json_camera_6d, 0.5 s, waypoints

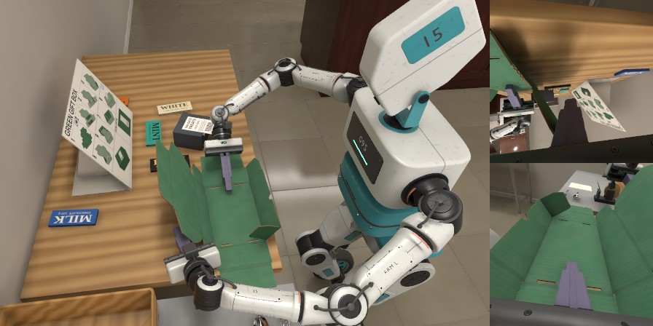R -56 83 1324, 13 97 -22, -98 9 -18, 0. L -185 193 1082, -40 -36 84, -91 27 -32, 0. Base. Camera 1018, 4 -70 -71
{"right": {"position": [-0.056, 0.083, 1.324], "rotation": [0.150, -0.240, -0.959, -0.980, 0.093, -0.177], "gripper": 0.000}, "left": {"position": [-0.185, 0.193, 1.082], "rotation": [0.115, 0.891, 0.440, -0.907, 0.274, -0.319], "gripper": 0.000}, "base": [0.000, 0.000, 0.000]}

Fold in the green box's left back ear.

{"right": {"position": [-0.053, 0.096, 1.343], "rotation": [0.142, -0.192, -0.971, -0.980, 0.109, -0.165], "gripper": 0.000}, "left": {"position": [-0.159, 0.280, 1.091], "rotation": [0.273, 0.915, 0.296, -0.822, 0.382, -0.423], "gripper": 0.000}, "base": [0.000, 0.000, 0.000]}
